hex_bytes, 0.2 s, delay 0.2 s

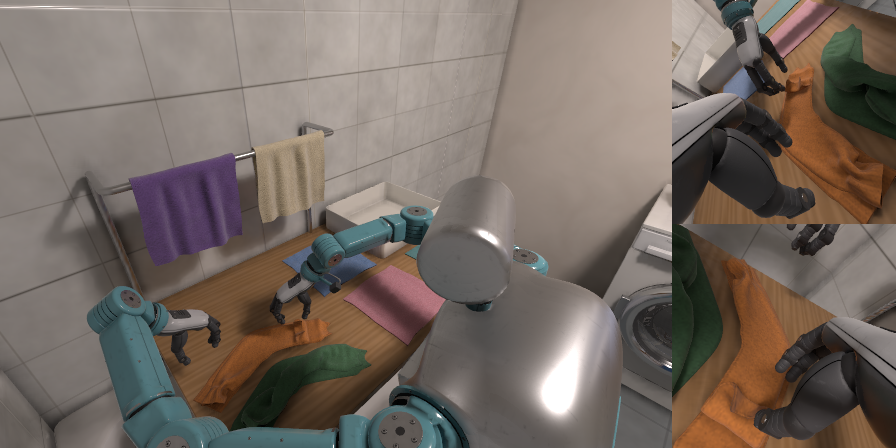R -126 689 655, 0 100 0, -98 0 -21, 45, tips 15 17 124, 21 77 125, 4 77 125. L -315 630 501, 1 100 0, -66 1 -75, 50, tips 15 -14 124, 21 -79 126, 4 -79 125. Base. Camera 762, -1 51 86, 100 1 0

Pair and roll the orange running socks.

8036E481D7DB80880188980080080080080080080080080080080080080080080079A800800800800800800800800800800800800
